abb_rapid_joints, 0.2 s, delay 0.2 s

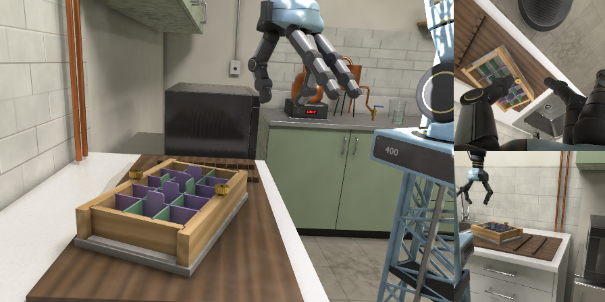R joints 90 16 90 125 164 -57 84, 504 -58 278, -1 3 -100, -27 96 4, 59, tips 0 -42 175, 30 125 157, 0 40 178, -30 125 157. Torso joints 561. Camera 865 461 331, -42 -87 -26, -90 42 6
MoveAbsJ [89.7,15.5,90.5,124.7,163.8,-57.1,84.1], vmax, fine, tool0;
g_MoveTo 59.3;
Set_thumb [0.0,-42.2,175.4];
Set_index [30.3,124.5,156.9];
Set_middle [0.0,40.4,178.1];
Set_ring [-30.3,124.7,156.8];
Set_torso [561.2];

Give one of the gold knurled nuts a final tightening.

Stop;
